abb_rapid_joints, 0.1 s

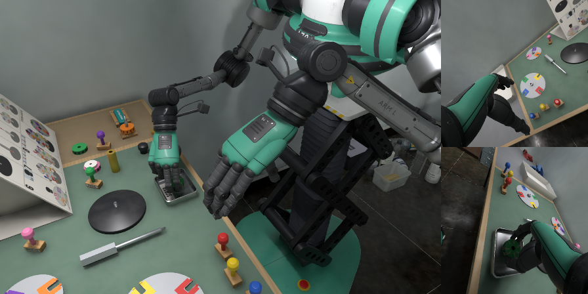R joints 24 16 -30 93 45 -72 -35, 467 -30 33, 0 0 -100, 43 90 0, 38, tips 15 19 124, 24 73 125, 6 73 125, -10 42 56, -22 42 51. L joints 23 56 -5 128 50 -92 33, 448 288 268, 0 0 -100, -100 0 0, 96, tips 15 12 123, 21 -106 124, 4 -106 125, -12 -107 122, -28 -104 102. Torso joints 317. Base. Camera 648 613 640, -35 -71 -60, -89 46 -2
T_ROB_R: MoveAbsJ [23.6,16.1,-30.1,93.4,45.1,-72.0,-34.8], vmax, fine, tool0;
T_ROB_R: g_MoveTo 38.4;
T_ROB_R: Set_thumb [15.0,19.3,124.1];
T_ROB_R: Set_index [23.6,72.6,125.2];
T_ROB_R: Set_middle [6.1,72.7,125.3];
T_ROB_R: Set_ring [-9.9,42.4,56.0];
T_ROB_R: Set_little [-21.8,41.6,50.6];
T_ROB_L: MoveAbsJ [23.2,56.3,-4.7,127.6,50.4,-92.4,33.0], vmax, fine, tool0;
T_ROB_L: g_MoveTo 96.0;
T_ROB_L: Set_thumb [15.1,12.0,123.1];
T_ROB_L: Set_index [21.1,-105.7,124.2];
T_ROB_L: Set_middle [4.0,-106.2,125.3];
T_ROB_L: Set_ring [-12.5,-106.9,121.5];
T_ROB_L: Set_little [-28.1,-104.4,102.2];
Set_torso [316.7];
Set_base [0.0,0.0,0.0];

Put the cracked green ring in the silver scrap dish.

T_ROB_R: MoveAbsJ [23.3,16.1,-30.2,92.9,45.1,-71.3,-35.2], vmax, fine, tool0;
T_ROB_R: g_MoveTo 23.6;
T_ROB_R: Set_thumb [16.3,29.8,122.5];
T_ROB_R: Set_index [23.4,67.3,124.4];
T_ROB_R: Set_middle [6.0,67.1,123.9];
T_ROB_R: Set_ring [-10.4,41.8,56.8];
T_ROB_R: Set_little [-21.4,41.7,50.4];
